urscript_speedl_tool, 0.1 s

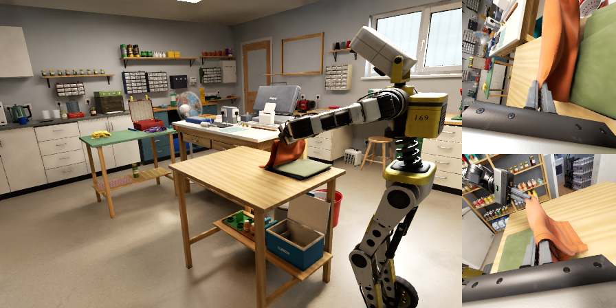R 423 377 1638, -76 31 -57, -58 7 81, 4. L 269 358 1497, -17 54 82, 34 82 -47, 5. Base. Camera 549, -1 27 96, 100 5 0

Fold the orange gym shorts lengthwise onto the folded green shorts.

speedl(in_tool([-0.044, -0.064, 0.010, 0.06, 0.00, -0.07]), a=5) # right
rq_move(252) # right
speedl(in_tool([0.013, 0.070, -0.026, 0.01, -0.03, -0.03]), a=5) # left
rq_move(255) # left
set_base([0.000, 0.000, 0.00])
